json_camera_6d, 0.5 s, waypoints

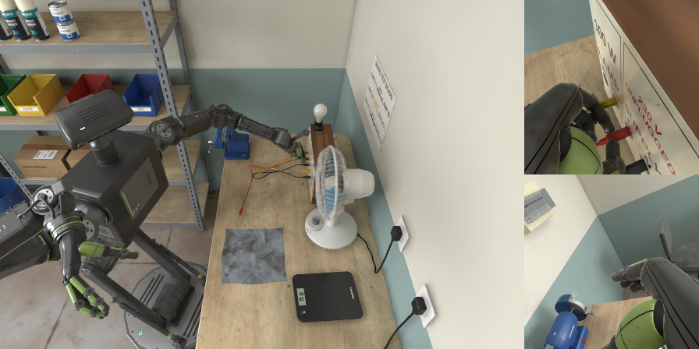R -281 206 651, 88 45 18, -19 66 -72, 96, tips 15 -12 123, 21 106 124, 4 106 125, -13 107 122, -28 104 102. L 199 -68 1575, 48 74 46, -8 56 -82, 2, tips 17 -34 106, 19 -59 110, 6 -45 63, -10 -43 56, -22 -41 51. Base. Camera 1977, -2 -71 -71
{"right": {"position": [-0.281, 0.206, 0.651], "rotation": [0.439, -0.601, -0.668, -0.191, 0.664, -0.723], "gripper": 0.096, "thumb": [0.015, -0.012, 0.123], "index": [0.021, 0.106, 0.124], "middle": [0.004, 0.106, 0.125], "ring": [-0.013, 0.107, 0.122], "little": [-0.028, 0.104, 0.102]}, "left": {"position": [0.199, -0.068, 1.575], "rotation": [0.872, -0.360, -0.332, -0.081, 0.563, -0.823], "gripper": 0.002, "thumb": [0.017, -0.034, 0.106], "index": [0.019, -0.059, 0.110], "middle": [0.006, -0.045, 0.063], "ring": [-0.010, -0.043, 0.056], "little": [-0.022, -0.041, 0.051]}, "base": [0.000, 0.000, 0.000]}

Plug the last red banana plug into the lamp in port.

{"right": {"position": [-0.280, 0.206, 0.651], "rotation": [0.440, -0.601, -0.667, -0.191, 0.663, -0.724], "gripper": 0.096, "thumb": [0.015, -0.012, 0.123], "index": [0.021, 0.106, 0.124], "middle": [0.004, 0.106, 0.125], "ring": [-0.013, 0.107, 0.122], "little": [-0.028, 0.104, 0.102]}, "left": {"position": [0.169, -0.090, 1.542], "rotation": [0.872, -0.329, -0.362, -0.131, 0.555, -0.821], "gripper": 0.012, "thumb": [0.018, -0.028, 0.107], "index": [0.017, -0.067, 0.107], "middle": [0.006, -0.044, 0.070], "ring": [-0.010, -0.042, 0.060], "little": [-0.021, -0.038, 0.056]}, "base": [0.000, 0.000, 0.000]}
